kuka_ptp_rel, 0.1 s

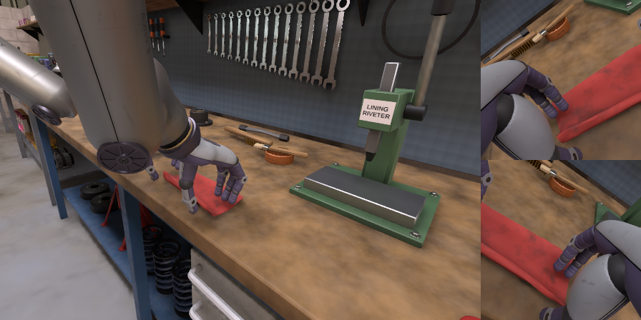R joints 15 6 145 -133 30 140, 437 -341 31, 11 3 -99, 83 -55 8, 50, tips 16 18 137, 25 84 138, 6 85 138, -15 85 134. L joints -41 51 96 -73 14 72, 534 -211 34, 1 -11 -99, -82 57 -7, 50, tips 17 -18 137, 26 -85 138, 6 -84 138, -15 -85 134. Camera 39 -472 274, 92 17 -36, 20 -98 5

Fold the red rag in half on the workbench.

R: PTP_REL {A1 -0.56, A2 -0.68, A3 0.07, A4 1.91, A5 -0.39, A6 -1.52}
R: GRIP(50.3)
L: PTP_REL {A1 -0.25, A2 -0.47, A3 0.10, A4 1.55, A5 0.25, A6 -1.37}
L: GRIP(50.8)
